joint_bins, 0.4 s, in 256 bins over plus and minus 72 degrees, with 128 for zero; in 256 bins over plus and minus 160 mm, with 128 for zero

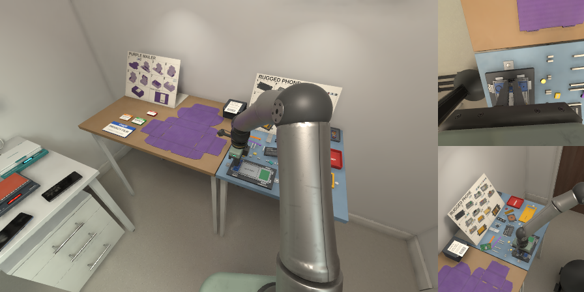R joints -4 39 10 99 -9 42 -51, 570 112 37, 1 1 -100, 94 -35 1, 8. Torso joints 527. Base. Camera 14 156 691, 71 5 -70, 7 -100 0

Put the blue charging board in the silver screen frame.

129 128 129 128 128 127 127 12 128 128 128 128
